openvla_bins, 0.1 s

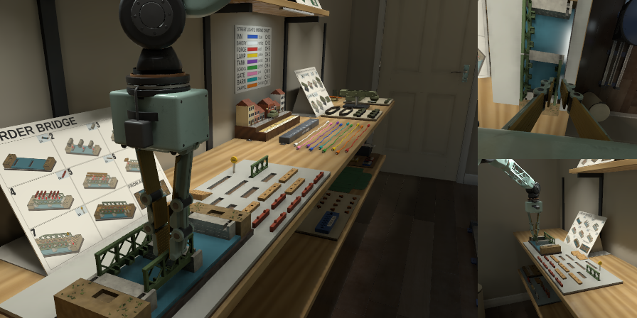R -112 131 629, 1 96 29, 89 12 -43, 19. Camera 430, 0 -96 -29

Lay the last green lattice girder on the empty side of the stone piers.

130 120 134 128 128 128 28
